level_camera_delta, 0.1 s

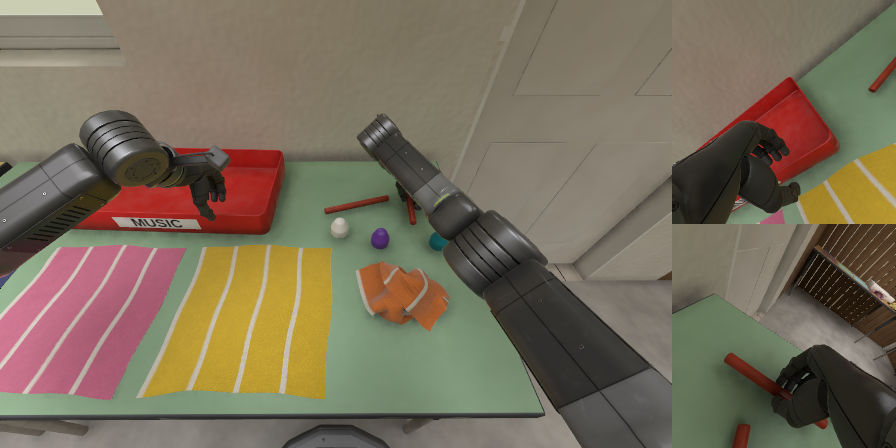R 192 480 532, 0 99 10, 100 0 1, 13, tips 16 34 124, 21 62 125, 4 62 125, -12 60 122, -27 60 109. L -246 385 404, 0 100 0, 0 0 -100, 39, tips 15 -20 124, 21 -74 125, 4 -74 125, -13 -75 122, -28 -76 110. Base. Head 0 40. Camera 512, 0 74 68, 100 0 0

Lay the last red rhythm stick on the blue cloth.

R501475499500498500488t499517494i499490497m500496499r500497499l500500500 L509500506500499500501t500500500i500500500m500500500r500500500l500501500 B500500500
